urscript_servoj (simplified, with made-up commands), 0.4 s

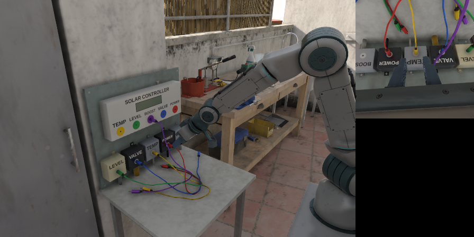R joints -49 20 -39 117 1 7 16, 614 105 180, 66 -3 -75, 4 100 -1, 28. Torso joints 473. Base. Camera 97 787 637, 56 -74 -38, -80 -59 -3
servoj([-0.8530, 0.3437, -0.6879, 2.0448, 0.0244, 0.1298, 0.2850])
rq_move(190)
set_torso([0.473])
set_base([0.000, 0.000, 0.0000])

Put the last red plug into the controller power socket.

servoj([-0.5929, 0.4158, -0.4675, 2.0408, 0.0424, -0.0039, 0.2176])
set_base([0.000, 0.000, -0.0004])
